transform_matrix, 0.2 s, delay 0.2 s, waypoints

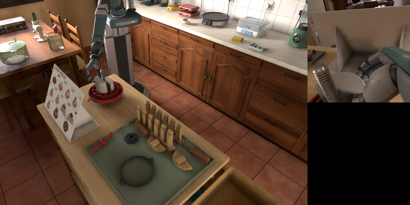R 782 -402 978, 70 18 -69, 25 -97 0, 35, tips 15 21 124, 21 73 125, 4 70 125. Base. Camera 1999 -553 1715, -71 32 -63, 43 90 -2
matrix: 0.667 0.248 0.703 0.782 0.169 -0.969 0.181 -0.402 0.726 -0.002 -0.688 0.978; gripper: 0.035; thumb: 0.015 0.021 0.124; index: 0.021 0.073 0.125; middle: 0.004 0.070 0.125
base: 0.000 0.000 0.000

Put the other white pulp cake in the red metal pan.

matrix: 0.661 0.247 0.709 0.782 0.167 -0.969 0.181 -0.402 0.732 -0.001 -0.682 0.968; gripper: 0.021; thumb: 0.018 0.048 0.116; index: 0.020 0.053 0.120; middle: 0.004 0.059 0.121
base: 0.000 0.000 -0.001
